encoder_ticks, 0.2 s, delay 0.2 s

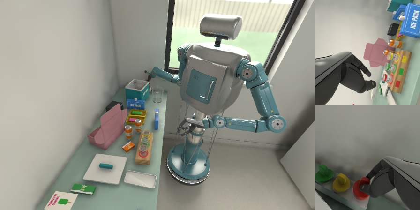R joints -16 5 69 105 -11 -71 82, 52 -688 129, 28 -29 -91, -72 -70 0, 0, tips 15 35 124, 16 55 125, 7 44 65. L joints 1 46 -39 123 6 -17 -4, 398 117 208, 68 -17 -71, -29 83 -48, 6, tips 15 -32 124, 16 -62 125, 6 -44 74. Torso joints 455. Base. Camera 928 489 837, -54 -62 -57, -77 64 4
1863,2106,2837,3239,1926,1245,2982,0,15,35,124,16,55,125,7,44,65,2063,2575,1602,3448,2119,1852,2003,6,15,-32,124,16,-62,125,6,-44,74,455,0,0,2048

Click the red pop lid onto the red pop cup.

1846,2165,2881,3386,1986,1053,2927,0,18,61,112,22,29,112,7,45,62,2064,2575,1602,3448,2119,1851,2003,7,15,-31,125,16,-62,125,6,-43,74,455,0,0,2048
